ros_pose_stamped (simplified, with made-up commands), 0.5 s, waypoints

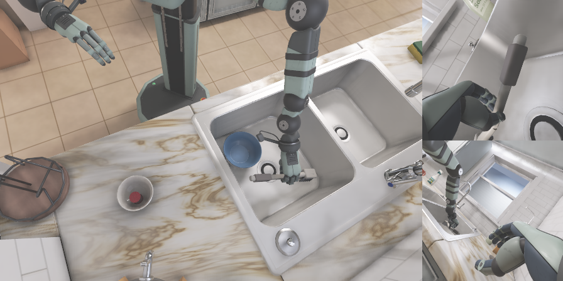R 426 35 1082, 11 63 -77, 39 68 62, 45, tips 13 11 105, 17 68 105, 4 68 106, -10 68 102. L 487 627 824, 15 22 -96, -88 -40 -23, 12, tips 12 -24 104, 17 -48 106, 3 -49 105, -10 -46 102. Camera 748 376 1528, -40 -3 -92, -31 95 10
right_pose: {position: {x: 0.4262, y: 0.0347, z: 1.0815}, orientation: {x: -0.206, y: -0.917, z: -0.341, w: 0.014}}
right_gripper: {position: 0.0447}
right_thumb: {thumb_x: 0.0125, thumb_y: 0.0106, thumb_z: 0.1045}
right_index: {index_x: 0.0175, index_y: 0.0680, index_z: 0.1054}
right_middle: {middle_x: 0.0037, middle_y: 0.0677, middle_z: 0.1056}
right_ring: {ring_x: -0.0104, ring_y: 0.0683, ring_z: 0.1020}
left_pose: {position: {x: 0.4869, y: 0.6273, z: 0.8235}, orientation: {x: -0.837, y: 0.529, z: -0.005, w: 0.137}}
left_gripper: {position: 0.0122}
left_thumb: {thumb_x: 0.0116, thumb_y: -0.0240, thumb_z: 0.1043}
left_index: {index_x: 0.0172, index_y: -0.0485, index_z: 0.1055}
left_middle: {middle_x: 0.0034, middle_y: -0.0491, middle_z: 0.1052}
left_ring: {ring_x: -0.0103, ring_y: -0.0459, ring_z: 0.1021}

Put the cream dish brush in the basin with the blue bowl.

right_pose: {position: {x: 0.4260, y: 0.0346, z: 1.0816}, orientation: {x: -0.206, y: -0.917, z: -0.341, w: 0.014}}
right_gripper: {position: 0.0449}
right_thumb: {thumb_x: 0.0130, thumb_y: 0.0101, thumb_z: 0.1044}
right_index: {index_x: 0.0175, index_y: 0.0682, index_z: 0.1054}
right_middle: {middle_x: 0.0038, middle_y: 0.0678, middle_z: 0.1056}
right_ring: {ring_x: -0.0104, ring_y: 0.0685, ring_z: 0.1021}
left_pose: {position: {x: 0.4870, y: 0.6268, z: 0.8061}, orientation: {x: -0.837, y: 0.529, z: -0.004, w: 0.137}}
left_gripper: {position: 0.0000}
left_thumb: {thumb_x: 0.0146, thumb_y: -0.0568, thumb_z: 0.0885}
left_index: {index_x: 0.0160, index_y: -0.0289, index_z: 0.0958}
left_middle: {middle_x: 0.0043, middle_y: -0.0394, middle_z: 0.0995}
left_ring: {ring_x: -0.0096, ring_y: -0.0416, ring_z: 0.1012}
